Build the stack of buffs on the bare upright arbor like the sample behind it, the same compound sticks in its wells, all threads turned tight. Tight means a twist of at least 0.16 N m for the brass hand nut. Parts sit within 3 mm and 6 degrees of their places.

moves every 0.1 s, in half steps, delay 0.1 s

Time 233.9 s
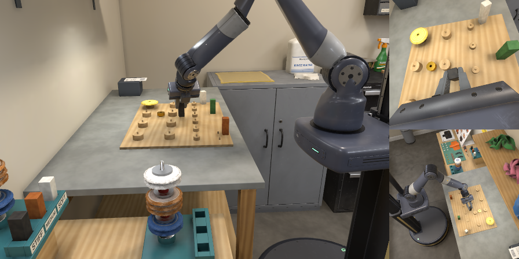C521 R483586540485577562597500524022e552479495

R501452501
R501468501
R501484501
hold
hold
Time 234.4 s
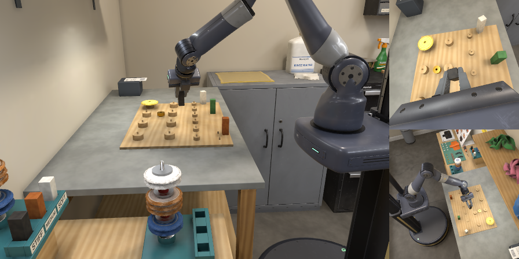C521 R483577540485577562597500524022e556476494

hold
hold
R504500478500498500500
R506502451500494500500
R509504421500488500500
R512506401500480500500
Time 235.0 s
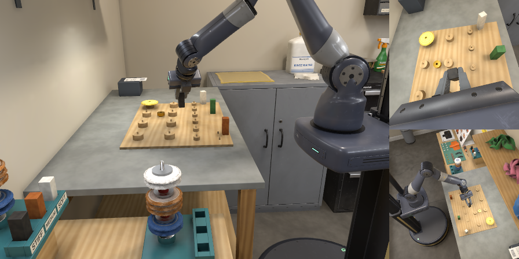C521 R484577533483577562596500527022e556475492

R513508390500474500500
R512510389500472500500
R509508391499470499500
R511508391497470500500
R510508390499470501500
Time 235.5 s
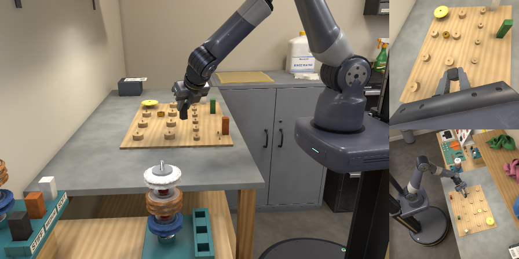C521 R487580504468576556587499550022e561471480

R512510389500470500500
R512510389499470499500
R512508389499470499500
R511508391500470500500
R510508390499470501500
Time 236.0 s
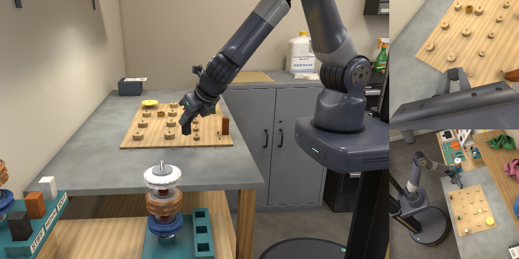C521 R490583470453576544568499574022e566471466

R510508390497470500500
R512508389499470499500
R512508389500470500500
R512508389500470500500
R512508389499470501500
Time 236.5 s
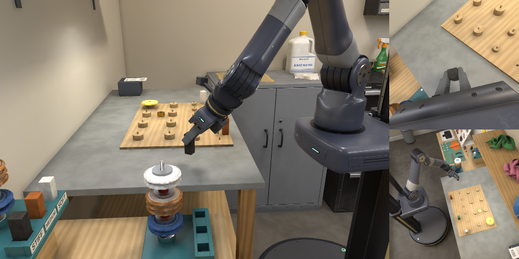C521 R493585440443577529545499589022e569473454

R512508389499470501500
R512508389500470500500
R513508387499470499500
R513508390499470499500
R513508393499472501500
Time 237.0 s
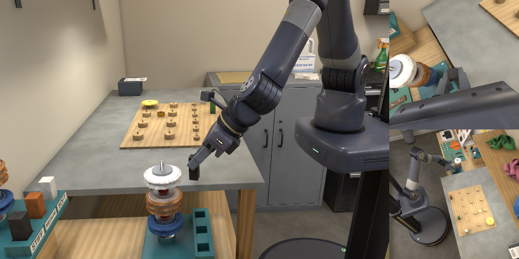C521 R497588409437577512518499598022e571478442

R513512399499472501500
R512514401500474500500
R511520411499478499500
R510524420497484500500
R508532432499490501500
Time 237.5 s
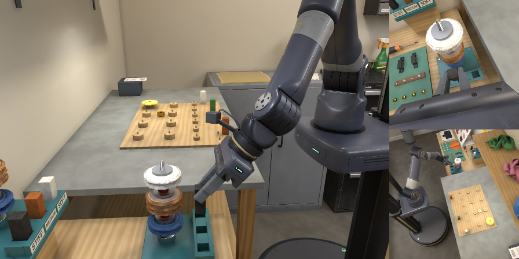C521 R500593383436577498497500600022e572486431

R508538447
R506538465
R502528485
R503516497
hold
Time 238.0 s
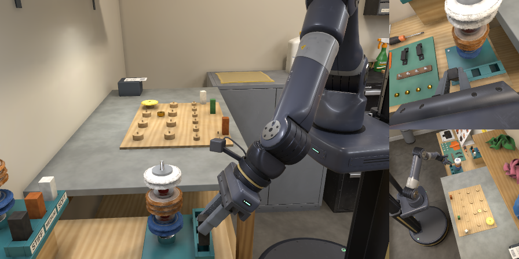C521 R501602374436576497496500600022e570494424

hold
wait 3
R498496504
hold
hold
hold
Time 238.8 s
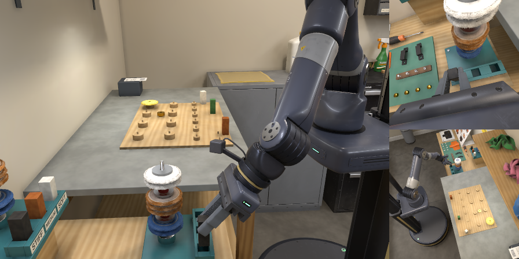C521 R501602374436576497495500600022e570494424

R501504504
R500512506
R500514506
R500512503
R501512501
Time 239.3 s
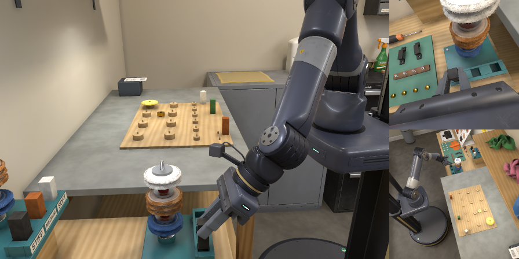C521 R500605375436576497495500600022e570495423

R501512501
R501506501
hold
hold
R501506501
R501512501
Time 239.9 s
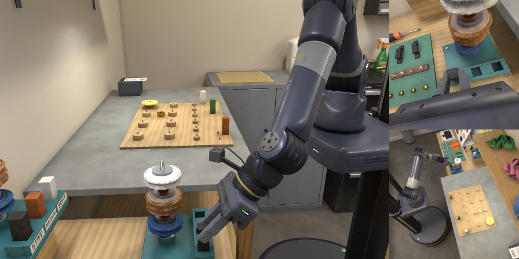C521 R500607375436576497495500600022e569497422

R501512501
R501510501500500500515
hold
hold
hold
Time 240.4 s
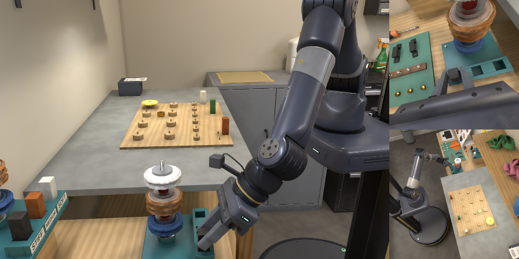C521 R500610375436576497496500600036e568499421

R501498504
hold
hold
hold
R515482502500500500503
R530464505
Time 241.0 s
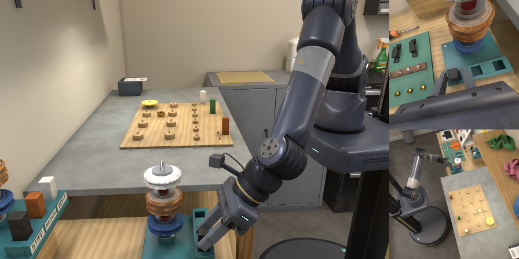C521 R501609375436577497496500600040e569497422

R537452528500504500500
R536452557500510500500
R528458578500520500500
R521468587500530500500
R513476591500536500500
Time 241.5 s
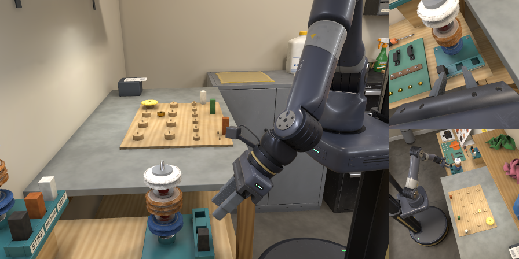C521 R509597390436576506509500600040e575485430

R512480592500536500500
R510484591500536500500
R509484590500538500500
R510482591501538499500
R510482591501538499500
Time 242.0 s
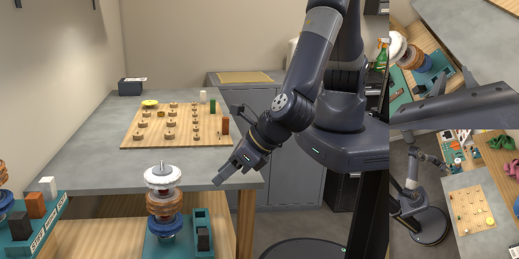C521 R512593411441577525539500592040e576479436

R510482591500538500500
R512482590500538500500
R512482590500536500500
R512482590500536500500
R512484590500538500500
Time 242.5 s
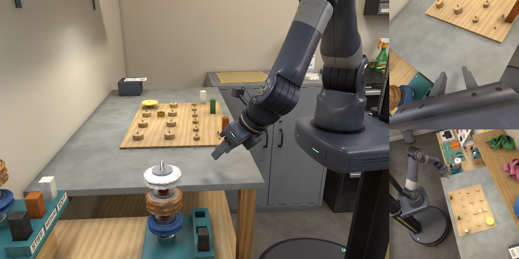C521 R515588438454577545570500571040e575473447

R513482588501538499500
R513482588501536499500
R513482588501536501500
R515484587501536501500
R514482585500536500500
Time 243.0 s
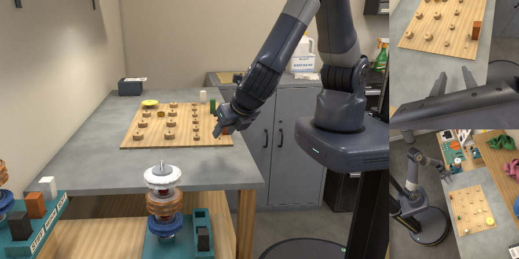C521 R518584461472577558590500543040e573469457

R515482587500538500500
R514484585500538500500
R514486585500536500500
R514488585500534500500
R514490583501524499500
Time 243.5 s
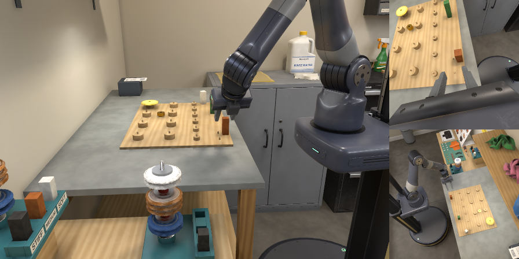C521 R521580484493577563599500510040e572467468

R510496575501514499500
R508506556
R504510534
R502508514501500501500
hold
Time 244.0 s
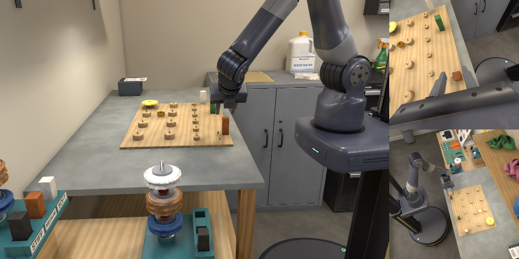C521 R522581497498577564600500504040e571466473

R501500501
hold
hold
hold
R500500500
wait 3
R503516500
R503530500
R503534500
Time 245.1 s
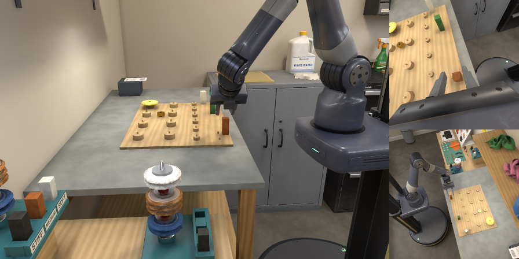C521 R523583497498576565600500504040e568468472

R503532500
R500526500
R500518500
R501508501
hold
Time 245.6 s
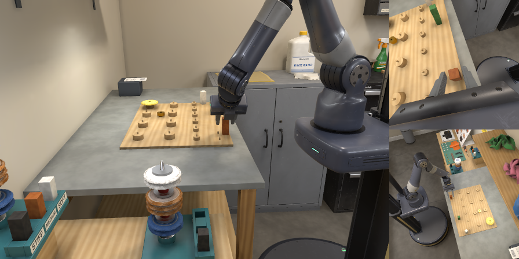C521 R523590496498576565600500504040e563471471

R501500501
R501500501500500500461
hold
hold
hold
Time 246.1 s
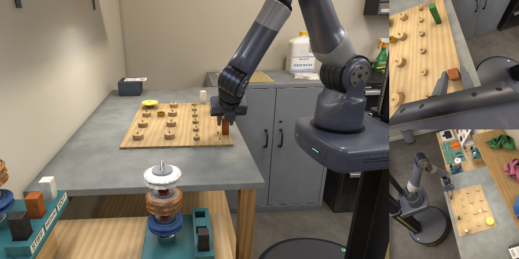C521 R523591497498576565600500504022e563471471

hold
hold
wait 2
R500480500
R500460494500498500500
R495448472500494500500
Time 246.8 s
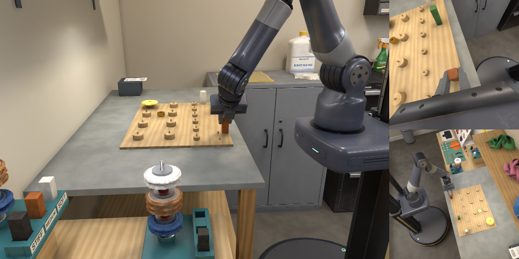C521 R523587496497576564600500504022e566469471

R489448447500486500500
R484462430500476500500
R482480424500468500500
R479494421500464500500
R479498421499462501500
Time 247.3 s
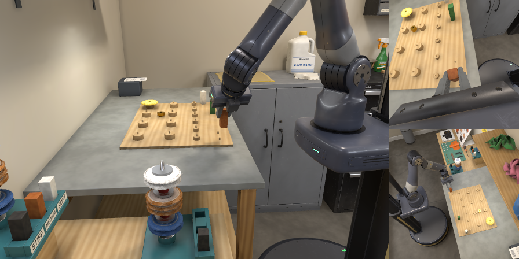C521 R519578480485576563597500524022e574466467

R479502421499462499500
R481504420499462499500
R481506420500462500500
R481506420499462501500
R481508420499462501500
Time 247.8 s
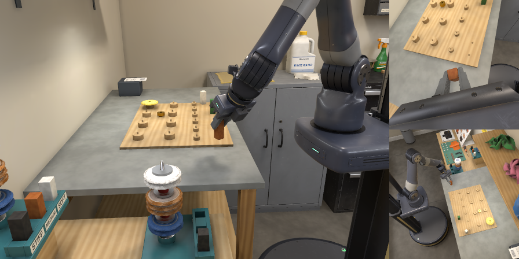C521 R513580455462576552581500559022e576468457

R482508421500464500500
R481506420500464500500
R481506420497462500500
R483508420497462500500
R483508420500464500500
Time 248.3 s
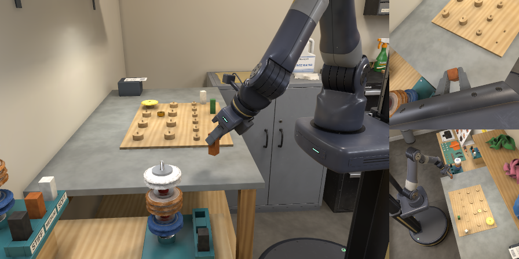C521 R508582433447577536555500583022e577470450

R482508419500464500500
R483510420500462500500
R485512419499462501500
R486516420499462501500
R486520420499462499500
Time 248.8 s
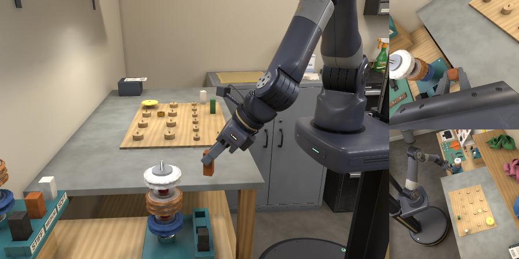C521 R504586411437576516524500597022e575475443

R486524423499464499500
R487530427499466501500
R488536434499472501500
R491544446500482500500
R493548463500492500500
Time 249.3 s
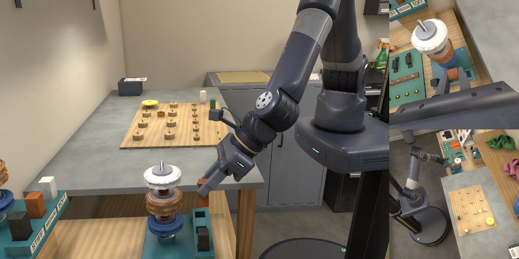C521 R500595392436577498497500600022e571483434

R495542480
R499532493
R501516499
hold
hold
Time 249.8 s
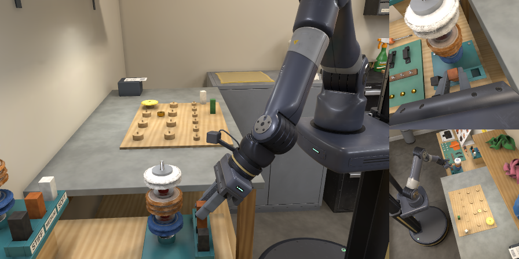C521 R500603388436577498496500600022e568489430

hold
hold
hold
R501496504
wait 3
R499502501
R499506501
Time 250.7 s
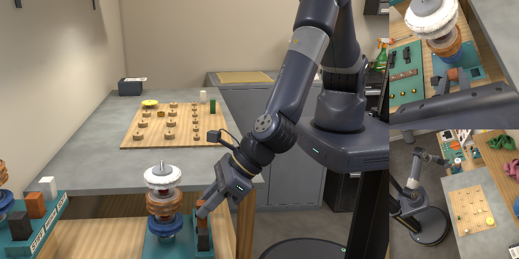C521 R500603389436577498496500600022e568489430

R500508503
R501508501
R501512501
R501512501
R501508501
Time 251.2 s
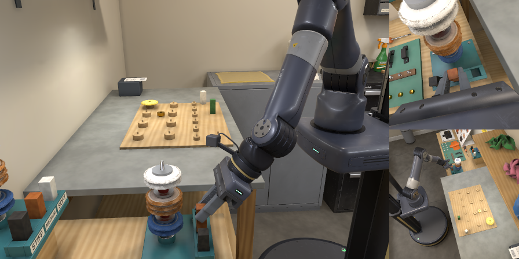C521 R499606389436577498496500600022e567491429

hold
hold
hold
R501504501
R501512501
R501514501
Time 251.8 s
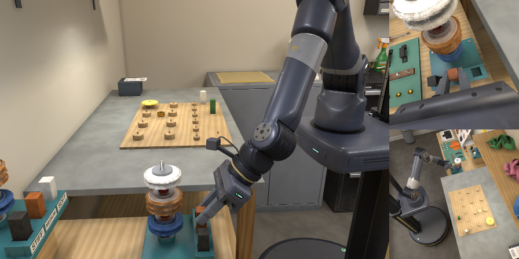C521 R499607389436577498496500600022e567492428

R501510504500500500515
hold
R501500501
hold
hold
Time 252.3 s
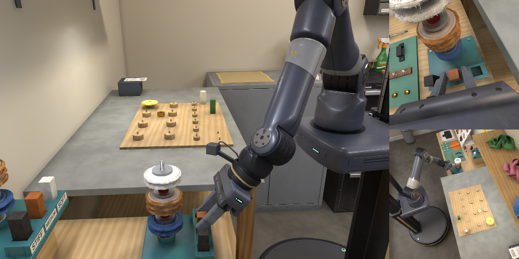C521 R499610389436577498496500600037e566493427

hold
R514482503500500500503
R529464508
R534454531
R532454558500502500500
R522462583500506500500
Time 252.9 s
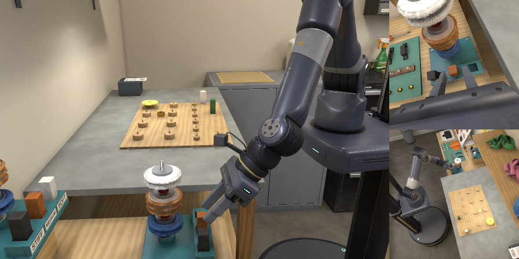C521 R505602393436577498496499600040e571484433

R513474597499512499500
R504480605500516500500
R501482610500520500500
R500486609500522500500
R500486609500522500500
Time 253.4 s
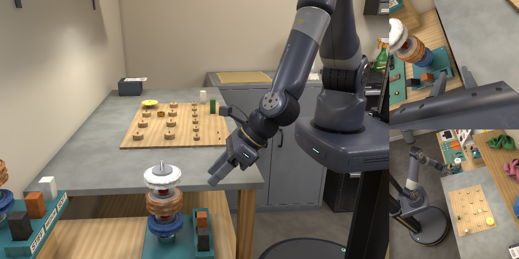C521 R507596417436577505507500600040e572476444

R500484612500520500500
R500484612500520500500
R500486612500522500500
R501486610501522501500
R501486610503520500500
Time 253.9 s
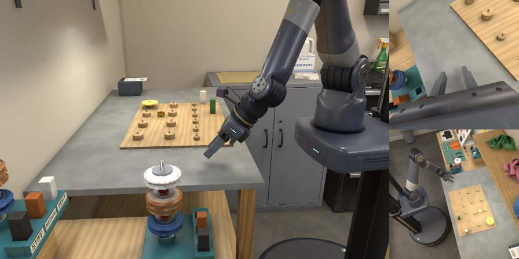C521 R506592449438577518529501596040e572469460

R500486609501520499500
R501486610500522500500
R501486610500522500500
R501484610500520500500
R500484609501520501500
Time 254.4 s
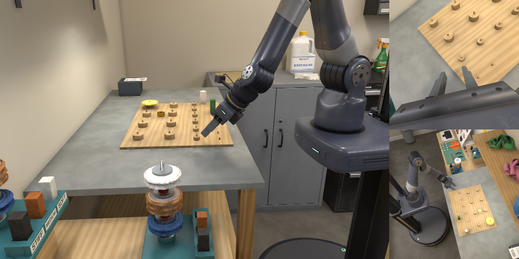C521 R506589476443577528545500589040e572466471

R501484608501522501500
R501486608501522499500
R501486610500520500500
R501486608500520500500
R501484608501522501500
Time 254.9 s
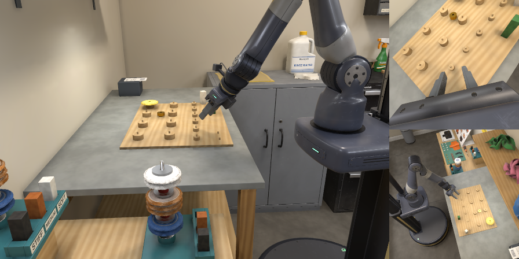C521 R506585508450577539562501578040e574464487

R501484608503522500500
R501486608501520499500
R500484609500520500500
R501484608501522501500
R501484608501522501500
